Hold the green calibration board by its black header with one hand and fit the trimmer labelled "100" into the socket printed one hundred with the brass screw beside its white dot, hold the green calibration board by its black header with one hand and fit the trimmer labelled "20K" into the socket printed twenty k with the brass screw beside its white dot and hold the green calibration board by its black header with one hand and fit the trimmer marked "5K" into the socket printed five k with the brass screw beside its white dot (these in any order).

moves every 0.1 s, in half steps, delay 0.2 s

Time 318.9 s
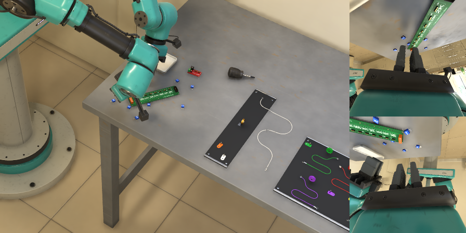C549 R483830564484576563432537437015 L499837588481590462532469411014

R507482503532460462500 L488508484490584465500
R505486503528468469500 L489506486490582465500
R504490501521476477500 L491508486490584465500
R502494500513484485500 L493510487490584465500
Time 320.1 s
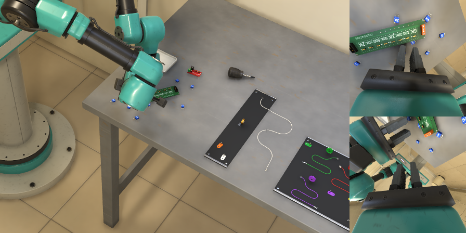C549 R484825565482560578477575437015 L495845582491595470401494510014

L500504500499514494500
hold
hold
hold
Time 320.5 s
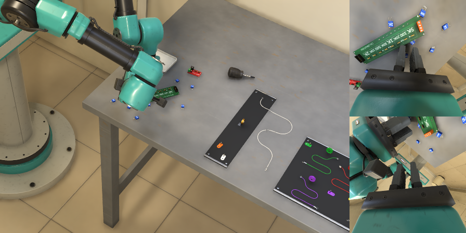C549 R484825564482560578477575437015 L495846582493595470403500523014

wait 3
L500502500
L500506502
L500510502
L500510502
L500508500
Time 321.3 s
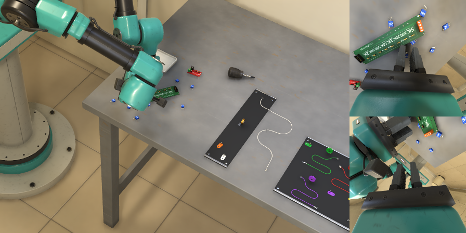C549 R484825565482560578477575437015 L495847583493595470403500523014

L500508500
L500508500
L500508500
L500506500
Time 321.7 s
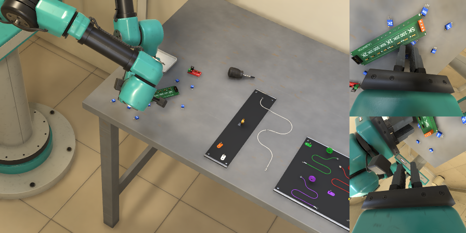C549 R484825564482560578477575437015 L495849583493595470403500523014

L500506500
L500504500
L500504500
L500500500
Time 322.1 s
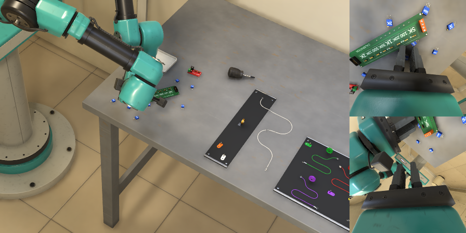C549 R484825564482560578477575437015 L495850583493595470403500523014

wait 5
L500500500500500500492
hold
hold
hold
L500500502
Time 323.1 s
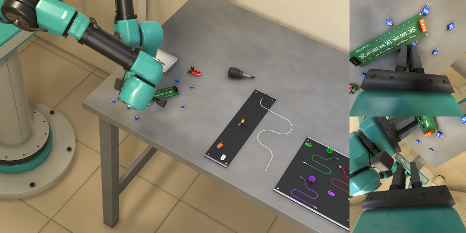C549 R484825564482560578477575437015 L495850583493595470403500523009

L502498510500500500497
L504498516500500500497
L505498521500500500497
L505500523
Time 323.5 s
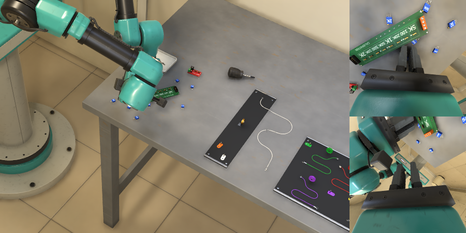C549 R484825565482560578477575437015 L496850585493595470403500523008

L504502518
L502502510500500500506
L501500506
hold
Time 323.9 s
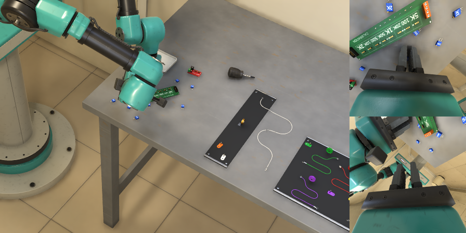C549 R484825564482560578477575437015 L497850589493595470403500523013

hold
L500502498504500499500
L499502496518500496500
L499504496529500493500
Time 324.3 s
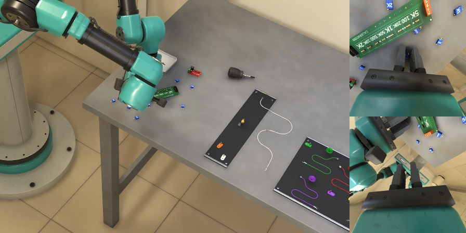C549 R484825565482560578477575437015 L497850589493596473403500523014

L499506494535500492500
L499506496531500493500
L499504496523500493500
L502504500513500495500
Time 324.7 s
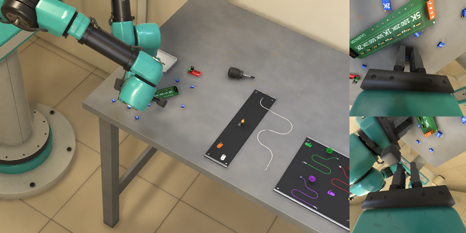C549 R484825564482560578477575437015 L496851588498600494403499523014

hold
L500500500502500500500
L498500500500500500492
hold
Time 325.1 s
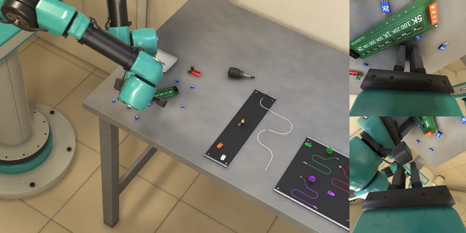C549 R484825565482560578477575437015 L497852588500600500403500523014

L500500500
hold
L500500500500500500497
L500500500500500500497
L500500500500500500497
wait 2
L500476500
L498452500502506500500
